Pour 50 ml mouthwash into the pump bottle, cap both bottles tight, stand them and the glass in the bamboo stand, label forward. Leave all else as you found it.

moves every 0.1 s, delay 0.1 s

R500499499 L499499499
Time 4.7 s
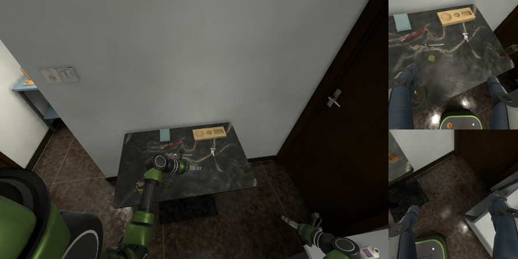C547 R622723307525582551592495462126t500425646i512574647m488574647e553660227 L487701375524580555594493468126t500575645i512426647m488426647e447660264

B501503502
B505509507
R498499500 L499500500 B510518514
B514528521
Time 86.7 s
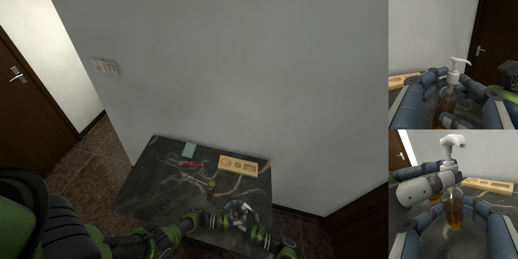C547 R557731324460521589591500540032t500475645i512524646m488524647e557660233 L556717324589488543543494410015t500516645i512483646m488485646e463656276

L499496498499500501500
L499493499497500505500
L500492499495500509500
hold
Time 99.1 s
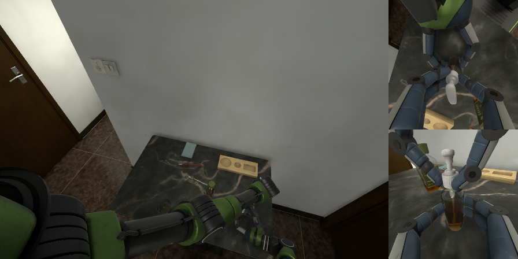C547 R557740323461530587591501540031t500476644i512525646m488524646e559659236 L557726325505600500400505492012t500515644i512487646m488486646e502634289

L499499499501553501500
L499499500501553501500
L499499500501554500500
L499499500501554500500
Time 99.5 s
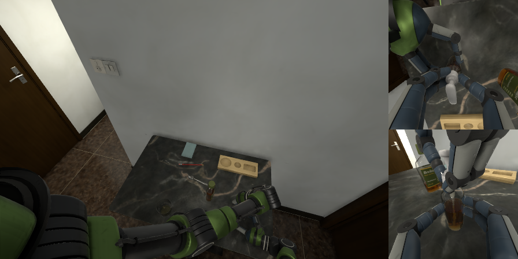C547 R557740323461530587591501540031t500477644i512525646m488524646e559659236 L557726325504600498411504546012t500515644i512487646m488486646e496641282

L499499499501554500500
L499499499501554500500
L499499500501554500500
L499499500500554500500
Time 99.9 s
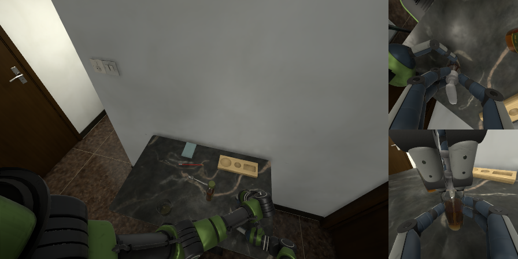C547 R557740323461530587591501540031t500477644i512525646m488524646e559659236 L557726325502600496458504590012t500516644i512487646m488486647e487648276

L499499500500554500500
L499499499500554499500
L500499499500553499500
L500499499500552499500
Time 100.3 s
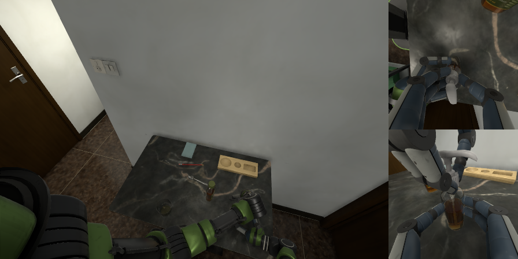C547 R557740323461530587591500540031t500476644i512524646m488524646e559659236 L557726325498600495521505598012t500516644i512487646m488486646e478653273

L500499499501546499500t500471484m500528485
L499499499500538498500
L499499499500524498500
L499499499500512499500
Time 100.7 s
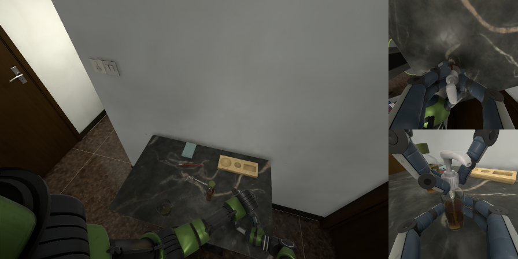C547 R557740323461530587591500540031t500476644i512524646m488524646e559659236 L557726325497600497573504568012t500516644i512487646m488486646e472655272

hold
hold
hold
Lt500477489i500519491m500522490
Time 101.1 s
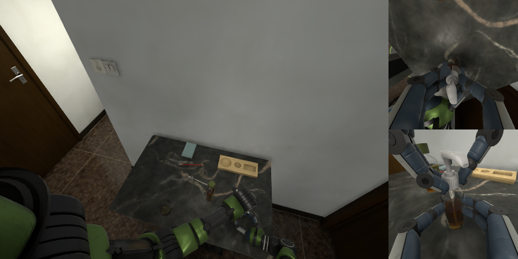C547 R557740323461530587591500540031t500476644i512524646m488524646e559659236 L557726325497600498578504563012t500516644i512487646m488486646e471655272

L499499499500501500500t500492497i500507498m500508497
Lt500501500i500499500m500499500
L499499499500498500500t500502500i500498500m500498500
L499499500500483500500t500502500i500497500m500497500
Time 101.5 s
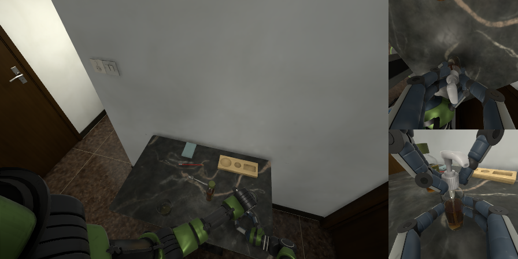C547 R557740323461530587591500540031t500476644i512524646m488524646e560659236 L557726325497600498578504562015t500518645i512486646m488486647e472655272

L498500500500465500500t500503500i500496500m500496500
L499500500500450500500t500510500i500487500m500488500
L499499499500443499500i500489500m500490500
L500498500501440499500t500506500i500493500
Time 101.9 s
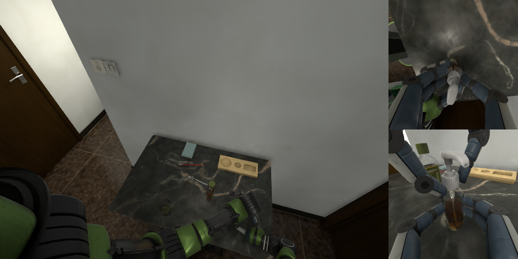C547 R558740323461530587591500540031t500476644i512524646m488524646e560659236 L557726325498600496546505589030t500525645i512478646m488478647e474655272

L499499500501439500500t500501500m500498500
L500499501501439500500
L499499500500439500500
L499499500500439501500
